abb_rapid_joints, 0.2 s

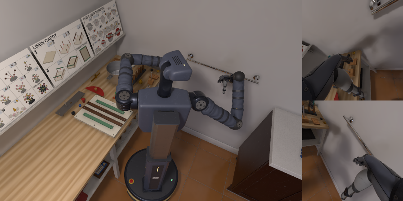R joints -21 56 65 124 77 -101 2, 331 -501 1118, 0 0 -100, 100 0 0, 96, tips 15 -12 123, 21 106 124, 4 106 125, -13 107 122, -28 104 102. L joints 100 3 -98 92 62 -83 94, 533 -100 1064, 0 0 -100, -100 -2 0, 96, tips 15 11 124, 23 -102 125, 6 -105 125, -10 -40 66, -21 -39 60. Torso joints 746. Base. Camera -671 157 2090, 66 -8 -75, -5 -100 7
T_ROB_R: MoveAbsJ [-21.2,55.9,65.2,124.1,76.9,-101.5,2.5], vmax, fine, tool0;
T_ROB_R: g_MoveTo 96.0;
T_ROB_R: Set_thumb [14.9,-12.0,123.1];
T_ROB_R: Set_index [21.1,105.7,124.2];
T_ROB_R: Set_middle [4.0,106.3,125.3];
T_ROB_R: Set_ring [-12.5,106.7,121.6];
T_ROB_R: Set_little [-28.2,104.4,102.2];
T_ROB_L: MoveAbsJ [99.6,2.6,-98.2,91.8,62.1,-83.1,94.1], vmax, fine, tool0;
T_ROB_L: g_MoveTo 96.0;
T_ROB_L: Set_thumb [15.3,10.6,123.5];
T_ROB_L: Set_index [23.2,-102.3,125.1];
T_ROB_L: Set_middle [6.2,-104.6,125.3];
T_ROB_L: Set_ring [-9.7,-39.8,66.3];
T_ROB_L: Set_little [-20.9,-38.9,59.8];
Set_torso [746.4];
Set_base [0.0,0.0,0.0];

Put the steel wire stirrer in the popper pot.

T_ROB_L: MoveAbsJ [100.3,5.9,-97.7,97.7,62.6,-87.5,99.7], vmax, fine, tool0;
T_ROB_L: g_MoveTo 75.8;
T_ROB_L: Set_thumb [15.3,-2.0,124.1];
T_ROB_L: Set_index [23.7,-89.0,125.7];
T_ROB_L: Set_middle [6.1,-91.9,125.3];
T_ROB_L: Set_ring [-9.8,-39.8,66.4];
T_ROB_L: Set_little [-20.5,-38.7,59.8];
